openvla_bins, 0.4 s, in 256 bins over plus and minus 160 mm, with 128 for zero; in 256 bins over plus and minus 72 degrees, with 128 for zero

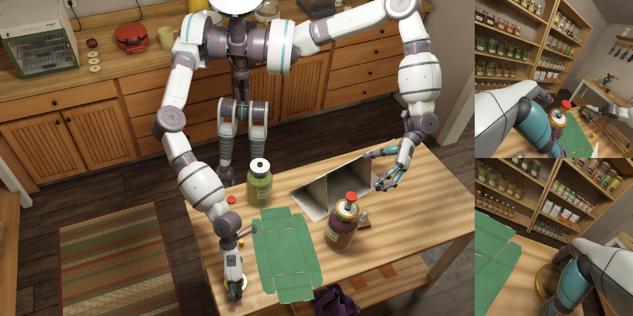R -7 473 1452, 2 66 75, 2 75 -66, 92, tips 22 3 154, 34 116 155, 9 115 155. L 504 46 1404, -80 43 41, -6 -75 66, 119, tips 21 14 152, 30 -130 154, 6 -130 154. Base. Camera 1417, -2 -67 -74

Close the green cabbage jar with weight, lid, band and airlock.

128 128 128 128 128 128 195 128 129 128 128 126 128 128 125 128 128 128 128 128 128 128 255 128 128 128 128 128 128 128 128 128 128 128 128
